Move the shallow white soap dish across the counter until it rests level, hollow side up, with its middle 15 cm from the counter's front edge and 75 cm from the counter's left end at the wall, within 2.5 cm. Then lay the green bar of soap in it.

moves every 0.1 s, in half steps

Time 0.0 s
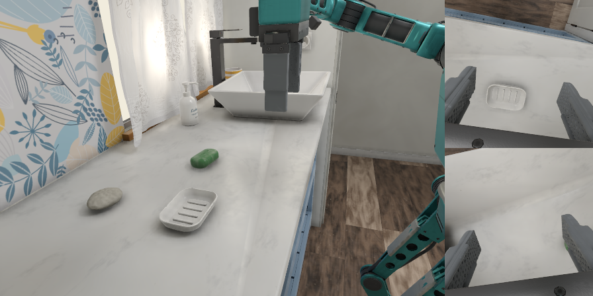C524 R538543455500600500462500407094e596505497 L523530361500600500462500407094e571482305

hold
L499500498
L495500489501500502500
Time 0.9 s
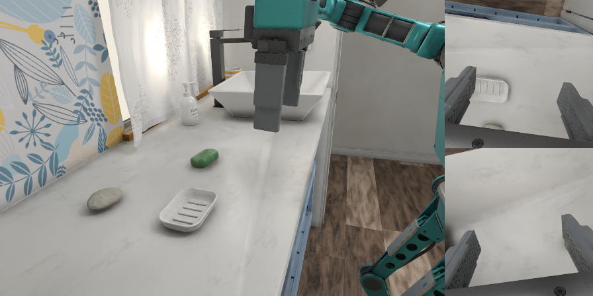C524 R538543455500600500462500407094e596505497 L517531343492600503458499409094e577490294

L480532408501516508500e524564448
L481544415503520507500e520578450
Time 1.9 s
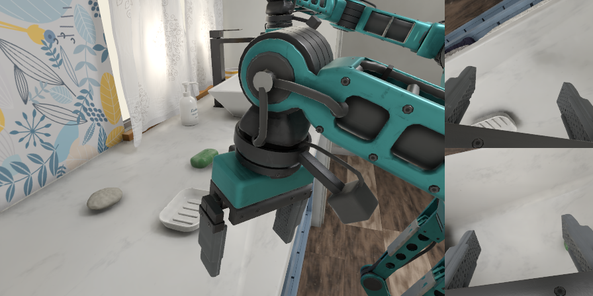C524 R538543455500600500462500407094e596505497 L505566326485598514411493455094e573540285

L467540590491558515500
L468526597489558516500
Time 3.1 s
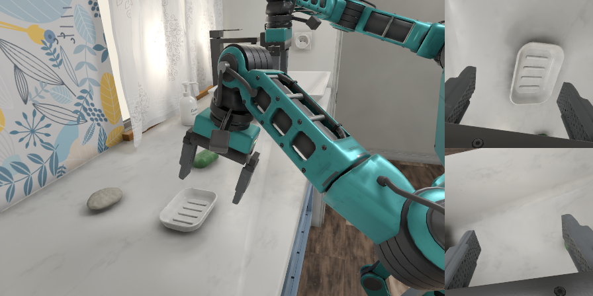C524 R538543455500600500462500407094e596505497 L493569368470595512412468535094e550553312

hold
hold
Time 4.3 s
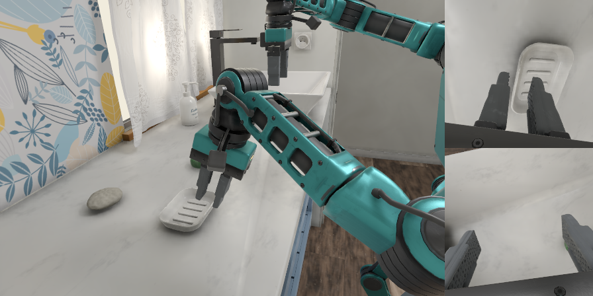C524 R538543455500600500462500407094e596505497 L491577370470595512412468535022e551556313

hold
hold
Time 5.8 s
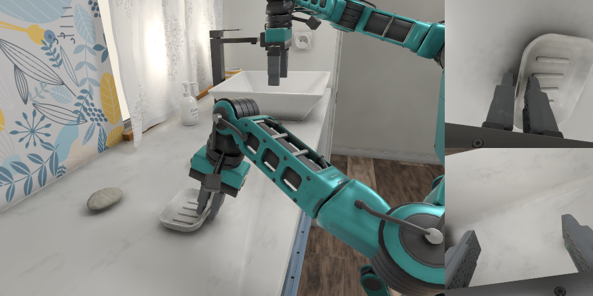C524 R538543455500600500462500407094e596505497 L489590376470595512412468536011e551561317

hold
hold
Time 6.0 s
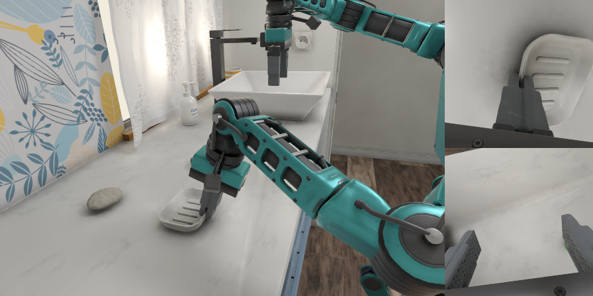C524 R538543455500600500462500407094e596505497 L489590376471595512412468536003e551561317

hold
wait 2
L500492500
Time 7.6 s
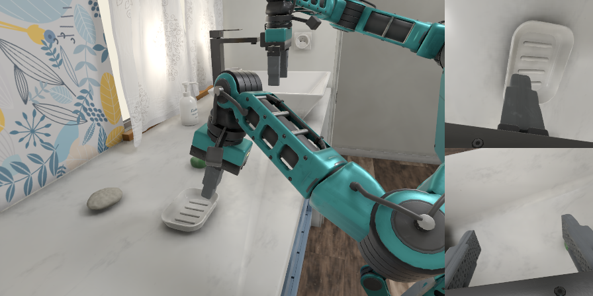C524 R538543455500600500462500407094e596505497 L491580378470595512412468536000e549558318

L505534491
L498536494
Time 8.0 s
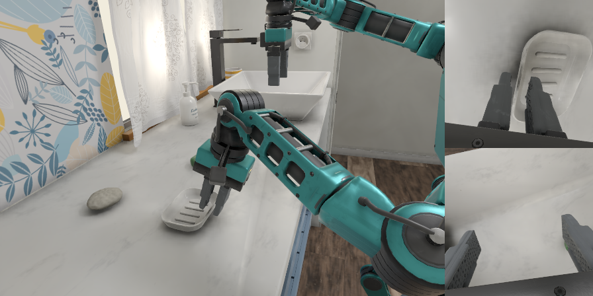C524 R538543455500600500462500407094e596505497 L491587376470595512412468536020e551561316

L494514502
L496510502
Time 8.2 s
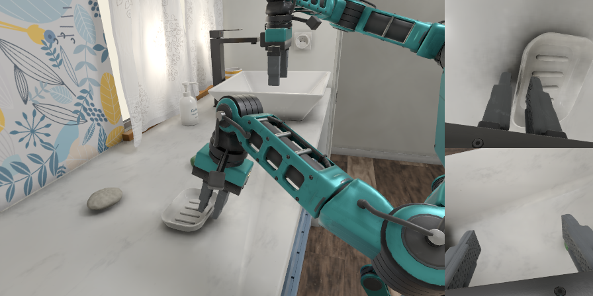C524 R538543455500600500462500407094e596505497 L491589377470595512412468536020e551561316

hold
hold
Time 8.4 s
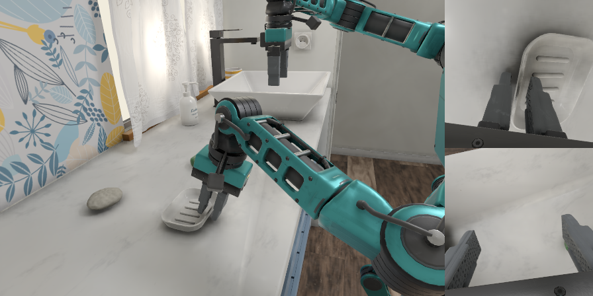C524 R538543455500600500462500407094e596505497 L490590377470595512412468536020e551561317

L500500500500500500480
hold
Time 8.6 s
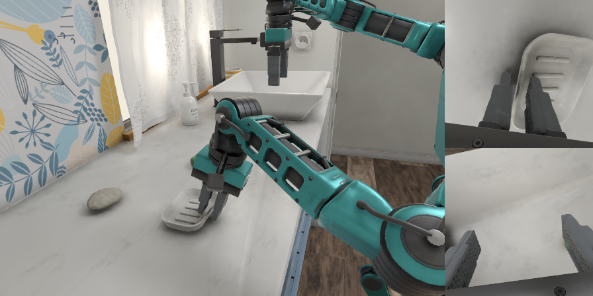C524 R538543455500600500462500407094e596505497 L490590377470595512412468536020e551561317

hold
hold
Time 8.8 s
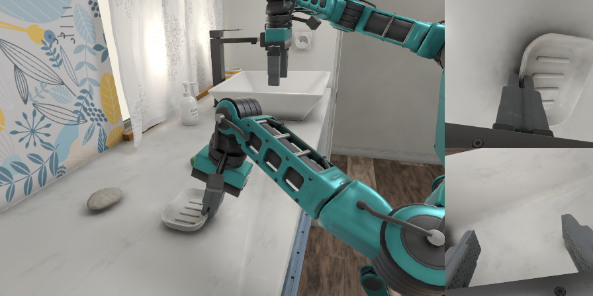C524 R538543455500600500462500407094e596505497 L490590377470595512412468536004e551561317

hold
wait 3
L500492500
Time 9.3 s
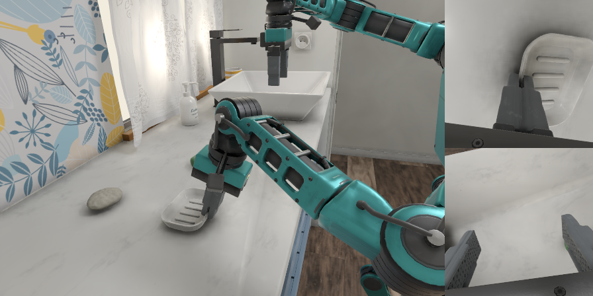C524 R538543455500600500462500407094e596505497 L490590377470595512412468536003e551561317

L500482500
L501468502
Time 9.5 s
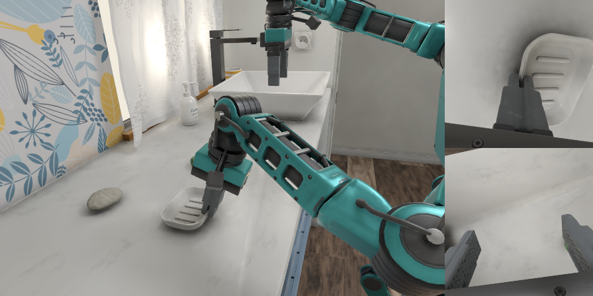C524 R538543455500600500462500407094e596505497 L490588376471595512412469536003e551561317

L502460504
L505460507
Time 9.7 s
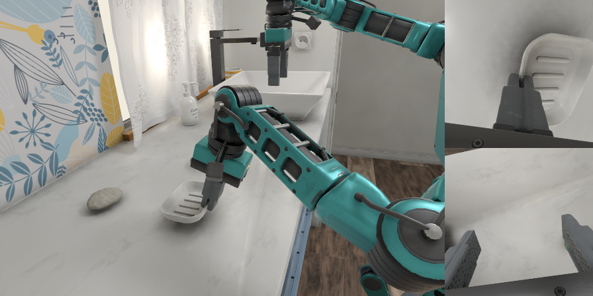C524 R538543455500600500462500407094e596505497 L491584377471595512412468536003e550559317

L507466510
L505480507
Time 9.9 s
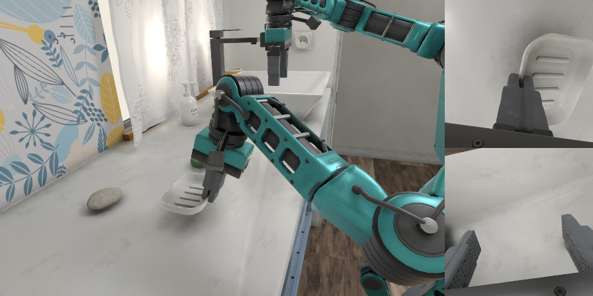C524 R538543455500600500462500407094e596505497 L491580378471595512412468536003e549558318

L501492502
hold
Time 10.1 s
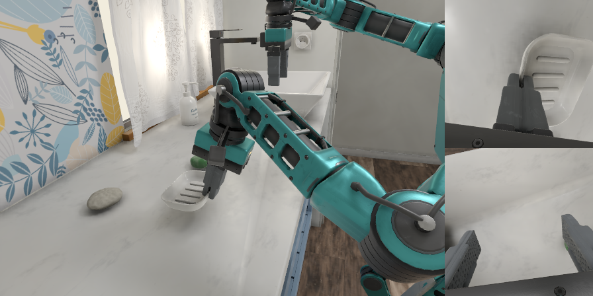C524 R538543455500600500462500407094e596505497 L491579378471595512412468536003e549558319

L500500500501500502500
hold
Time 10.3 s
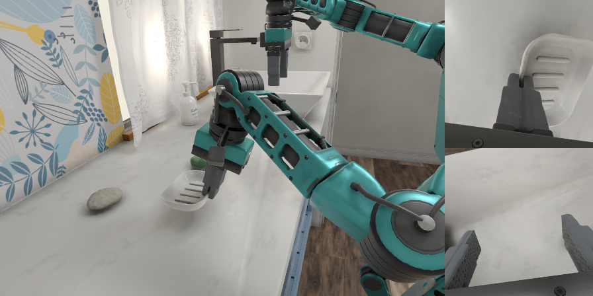C524 R538543455500600500462500407094e596505497 L491579378470595512412468536003e549558319

hold
R509500507 L510494518
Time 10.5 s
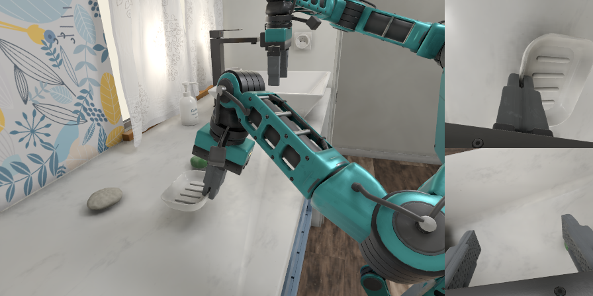C524 R538543455500600500462500407094e596505497 L491579378470595512412468536003e549558318

R520500515 L523492538
R533500527 L540492561
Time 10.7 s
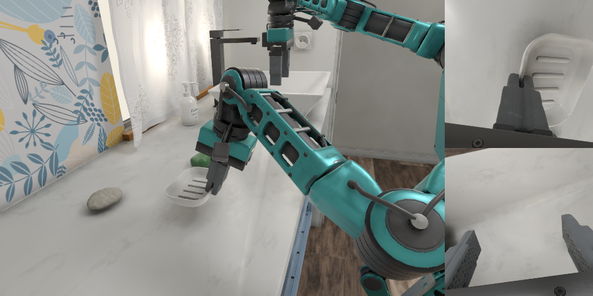C524 R540543457500600500462500407094e598505499 L494579382470595512412468536003e548558321

R544500536 L550494576e484500544
R553500542 L555496587e480490545
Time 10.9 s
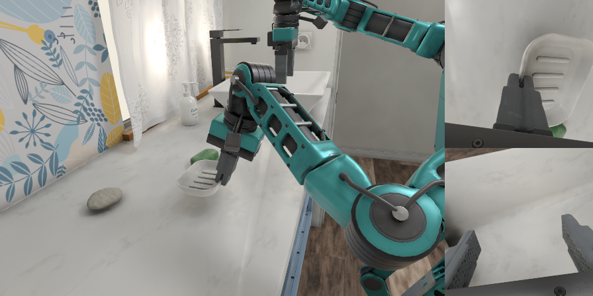C524 R545543461500600500462500407094e602506504 L499578391470595512412468536003e546559326

R560498548e558494549 L558496588e479482548
R563498549e568486547 L558498588e478478551
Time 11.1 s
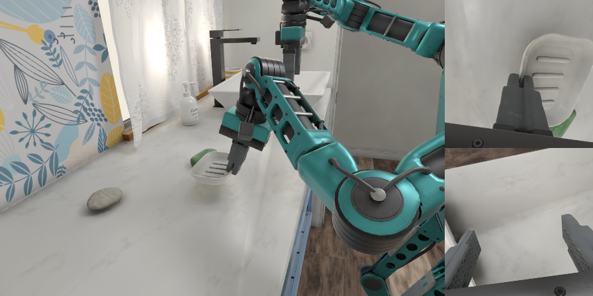C524 R551543466500600500462500407094e608506510 L505578401470595512412468536003e544557331

R563500549e567494543 L557498587e481476556
R558500544 L555500587e482474560
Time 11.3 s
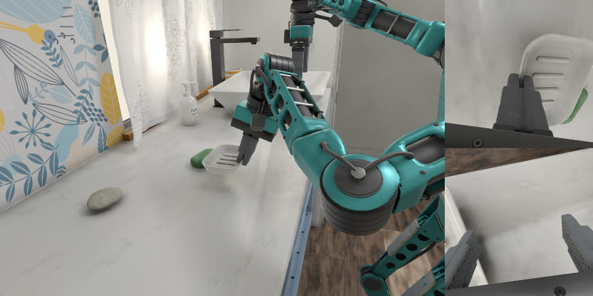C524 R558543472499600500462500407094e616505515 L511578410470595512412468536003e541554337

R549500538 L555500587e486476569
R536500528 L557498587e490474572
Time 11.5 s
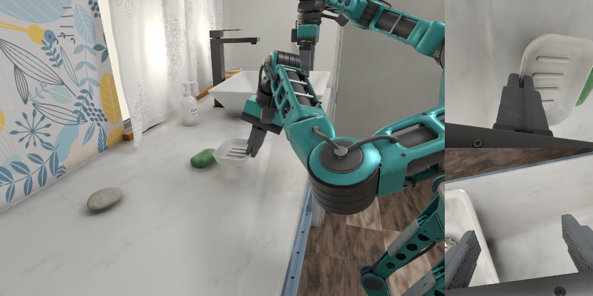C524 R563543476499600500462500407094e621506518 L517578420470595512412468536003e539551345

R523500518 L557500587e497480578
R512500508 L554510585
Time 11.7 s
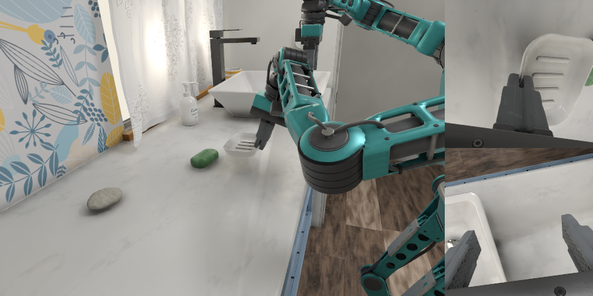C524 R566543478500600500462500407094e624506520 L523578430470595512412468536003e539549354

L549522579
L534534553
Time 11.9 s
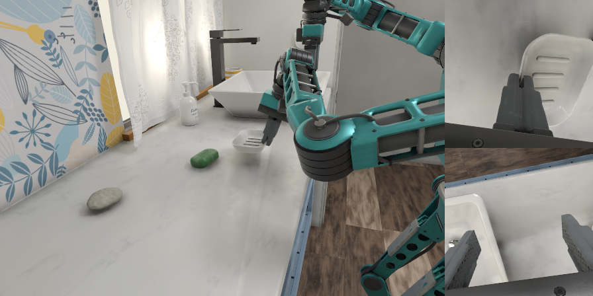C524 R567543479500600500462500407094e625506520 L529581439470595512412468536003e540550362

L518542527
L507536510
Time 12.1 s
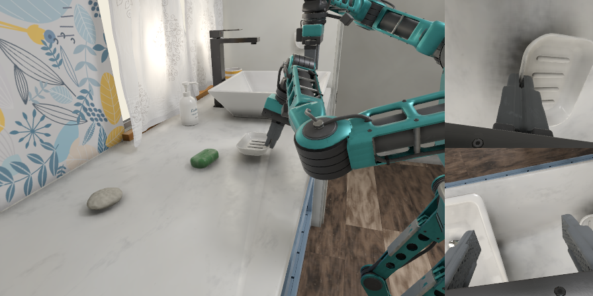C524 R567543479500600500462500407094e625506520 L531585443470595512412468536003e541552365

L502526504
L500516500
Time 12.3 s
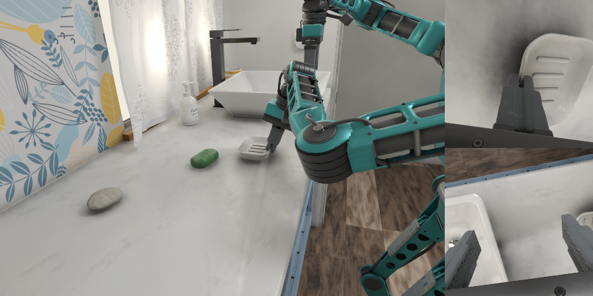C524 R567543479500600500462500407094e625506520 L531588443470595512412468536003e542554365

L499508498
L499502498
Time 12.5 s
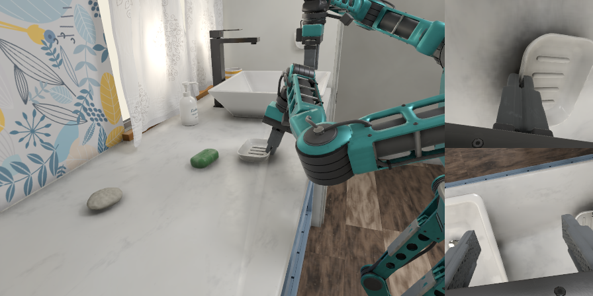C524 R567543479500600500462500407094e625506520 L531590443470595512412468536003e542554365

L500500500
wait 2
L500500500500500500515
hold
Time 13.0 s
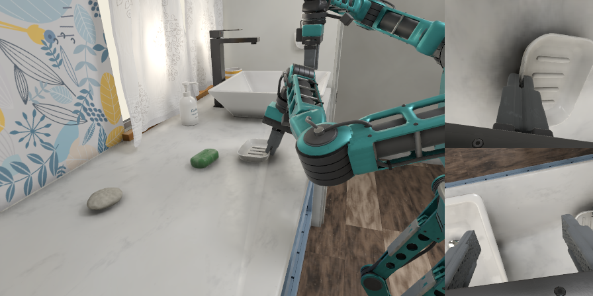C524 R567543479500600500462500407094e625506520 L531590443470595512412468536003e542554365

hold
hold
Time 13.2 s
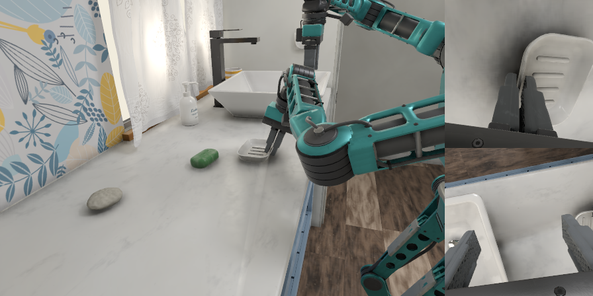C524 R567543479500600500462500407094e625506520 L531590443470595512412468536013e542554365

hold
hold
